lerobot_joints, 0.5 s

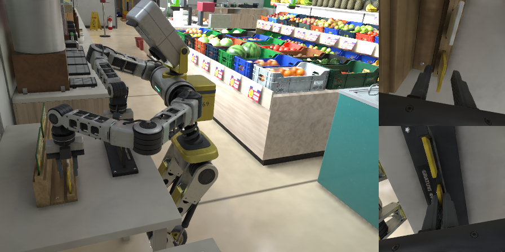R joints 111 3 -102 110 -74 73 13, 287 58 96, 0 0 -100, 100 1 0, 5. L joints 89 50 -85 92 -91 94 -48, 485 262 90, 0 0 -100, -100 -1 0, 34. Torso joints 388. Base. Camera 434 1221 677, -33 -85 -41, -94 34 5
{"right_j1.pos": 110.6, "right_j2.pos": 2.7, "right_j3.pos": -101.9, "right_j4.pos": 110.4, "right_j5.pos": -74.1, "right_j6.pos": 73.3, "right_j7.pos": 12.5, "right_grip.pos": 5, "left_j1.pos": 88.6, "left_j2.pos": 49.9, "left_j3.pos": -84.8, "left_j4.pos": 91.5, "left_j5.pos": -90.8, "left_j6.pos": 94.2, "left_j7.pos": -48.0, "left_grip.pos": 31, "t1.pos": 387.8, "forward.pos": 0.0, "left.pos": 0.0, "turn_left.pos": 0.0}

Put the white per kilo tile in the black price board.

{"right_j1.pos": 111.6, "right_j2.pos": 3.1, "right_j3.pos": -100.5, "right_j4.pos": 110.2, "right_j5.pos": -72.6, "right_j6.pos": 74.5, "right_j7.pos": 12.1, "right_grip.pos": 34, "left_j1.pos": 88.6, "left_j2.pos": 49.9, "left_j3.pos": -84.8, "left_j4.pos": 91.6, "left_j5.pos": -90.8, "left_j6.pos": 94.2, "left_j7.pos": -48.0, "left_grip.pos": 31, "t1.pos": 387.8, "forward.pos": -0.1, "left.pos": 0.0, "turn_left.pos": 0.0}
